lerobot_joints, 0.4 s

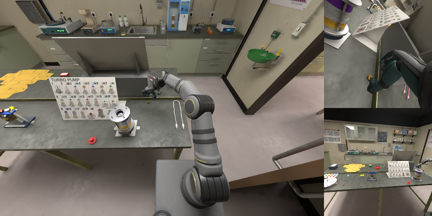R joints -2 51 24 61 19 49 -66, 588 252 133, 1 5 -100, 32 95 5, 33, tips 13 8 92, 13 70 92, 5 36 62. Torso joints 570. Base. Head 0 50. Camera 17 159 687, 64 0 -77, 0 -100 0
{"j1.pos": -2.1, "j2.pos": 51.0, "j3.pos": 24.5, "j4.pos": 60.9, "j5.pos": 18.7, "j6.pos": 49.2, "j7.pos": -66.4, "grip.pos": 41, "thumb_x.pos": 12.9, "thumb_y.pos": 8.2, "thumb_z.pos": 92.2, "index_x.pos": 12.8, "index_y.pos": 70.5, "index_z.pos": 92.3, "middle_x.pos": 5.2, "middle_y.pos": 36.5, "middle_z.pos": 62.3, "t1.pos": 569.6, "forward.pos": 0.0, "left.pos": 0.0, "turn_left.pos": 0.0, "pan.pos": 0.1, "tilt.pos": 50.0}

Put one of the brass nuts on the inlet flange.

{"j1.pos": -1.9, "j2.pos": 50.6, "j3.pos": 24.6, "j4.pos": 61.5, "j5.pos": 18.7, "j6.pos": 49.0, "j7.pos": -66.5, "grip.pos": 40, "thumb_x.pos": 12.9, "thumb_y.pos": 8.3, "thumb_z.pos": 92.2, "index_x.pos": 12.8, "index_y.pos": 70.4, "index_z.pos": 92.3, "middle_x.pos": 5.2, "middle_y.pos": 37.0, "middle_z.pos": 61.8, "t1.pos": 569.6, "forward.pos": 48.1, "left.pos": 7.0, "turn_left.pos": 0.9, "pan.pos": 0.1, "tilt.pos": 50.0}
